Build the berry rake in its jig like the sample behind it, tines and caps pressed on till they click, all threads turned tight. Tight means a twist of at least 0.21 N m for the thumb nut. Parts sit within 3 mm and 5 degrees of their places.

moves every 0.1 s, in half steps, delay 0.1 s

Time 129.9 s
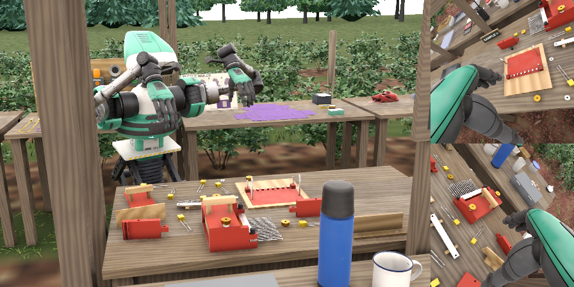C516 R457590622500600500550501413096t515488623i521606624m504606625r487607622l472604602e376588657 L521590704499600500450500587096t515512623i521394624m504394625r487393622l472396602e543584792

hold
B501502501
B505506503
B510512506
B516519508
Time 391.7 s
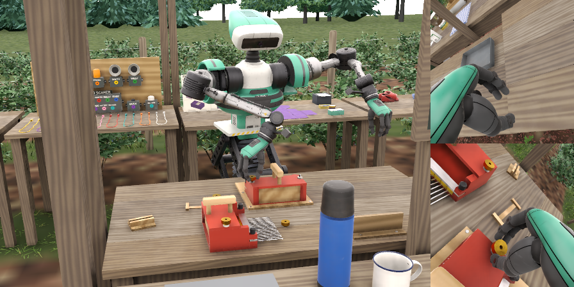C516 R529644629500600500416500445024t515528625i524566626m507567625r490543556l478542551e475565672 L666626705500600500455500589032t515477624i524430626m506430625r490460566l479461559e660561811

R498500502500384500500m500503500
R498500502500384500500m500501500r500499501l500500501
R498500502500384500500r500498504l501498503
R496500501500384500500l501497504
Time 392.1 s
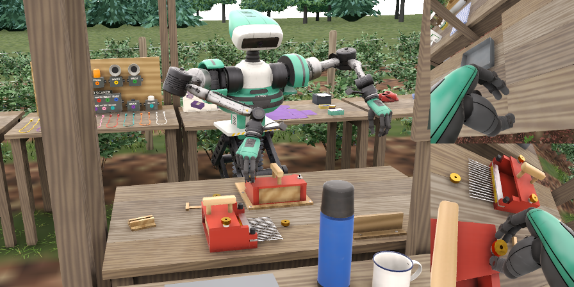C516 R529644630499600500481500402031t515524625i524570626m507570625r490542556l478542552e456565679 L666626705500600500455500589032t515477624i524430626m506430625r490460566l479461559e660561811

R496500499500388498500r500499507l500499504
R496500499500400498500l500500502
R498500498502414498500r500500504l500500502
R498498496502422500500r500500502
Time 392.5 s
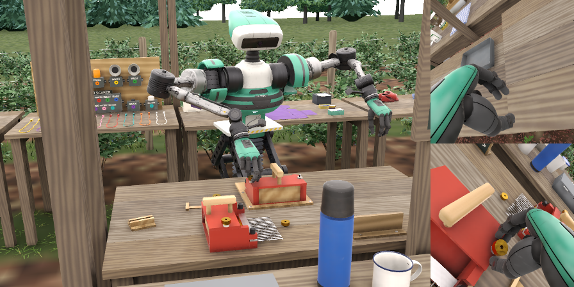C516 R529644630499600500552500415031t515524625i524570626m507570625r490541563l478540556e444567687 L666626705500600500455500589032t515477624i524430626m506430625r490460566l479461559e660561811

R499498496500426500500r500500502l500500502
R498500496500428498500e498520500
R498500498500428498500l501500502
R498500498500424500500
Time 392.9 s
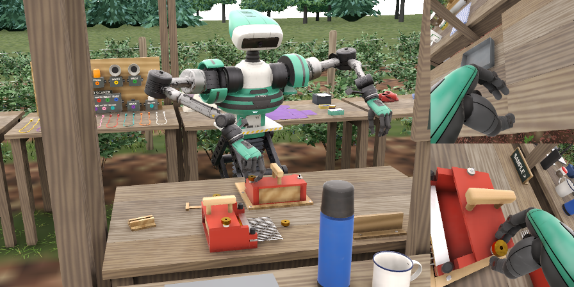C516 R529644630500600500587501450031t515524625i524570626m507570625r490541565l478540558e443570687 L666626705500600500455500589032t515477624i524430626m506430625r490460566l479461559e660561811

R500498500500416500500
R500500500502408500500l500499501
R502500500502398498500
R502500500500390498500e580522451
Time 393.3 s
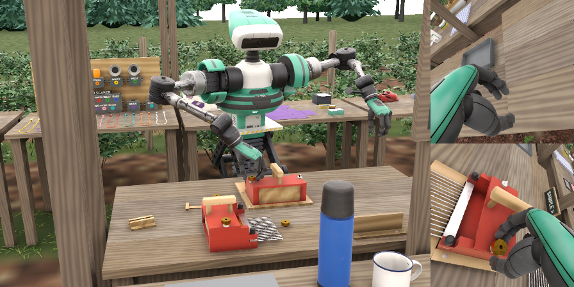C516 R528644629499600500600501506031t515524625i524570626m507570625r490541566l478539559e451575681 L666626705500600500455500589032t515477624i524430626m506430625r490460566l479461559e660561811

R502500500500384498500
R502500500500382500500e615508453
R502500500500382502500
R502500500498382502500
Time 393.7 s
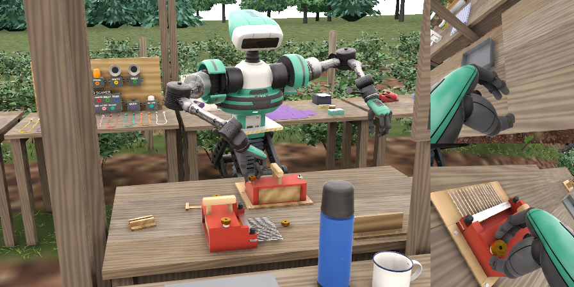C516 R529644629501600500566499575031t515524625i524570626m507570625r490541566l478539560e472578672 L666626705500600500455500589032t515477624i524430626m506430625r490460566l479461559e660561811

R500502500498382502500
R500500498498384502500e602496491
R500500498498384502500
R500496498498388502500
